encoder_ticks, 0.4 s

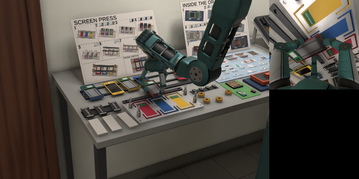R joints 20 8 97 -40 -99 -107, 386 -182 910, -2 1 -100, 21 98 1, 63, tips 0 -41 152, 33 19 152, -35 20 152. Torso joints 802. Base. Camera -89 1045 1596, 38 -80 -46, -90 -43 1
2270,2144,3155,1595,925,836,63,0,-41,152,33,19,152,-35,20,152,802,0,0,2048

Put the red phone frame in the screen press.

2099,2070,3242,1582,820,939,48,0,-30,149,19,11,147,-20,9,147,802,0,0,2048
